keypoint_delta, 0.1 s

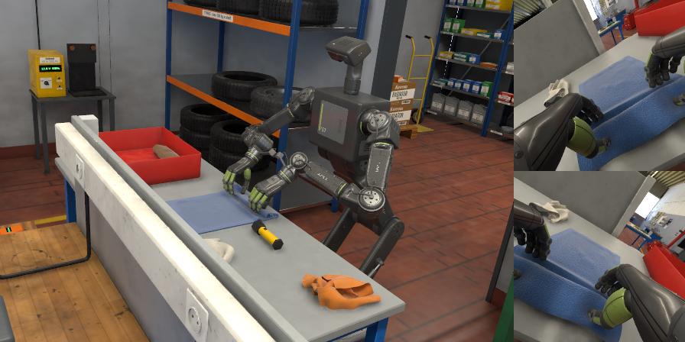R -14 789 1835, -5 97 -24, -84 -17 -52, 37, tips 15 21 124, 21 73 125, 4 73 125, -13 74 122, -28 75 109. L 68 788 1710, -22 97 7, 84 16 52, 36, tips 14 -21 124, 21 -72 125, 4 -72 125, -13 -73 122, -28 -75 109. Base. Camera 1670, 3 36 93, 100 -8 0

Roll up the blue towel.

R513505509475501484471483481t501500500i500500500m500500500r500500500l500499500 L513505509476501484472483481t501501500i500500500m500500500r500499500l500501500 B500500500
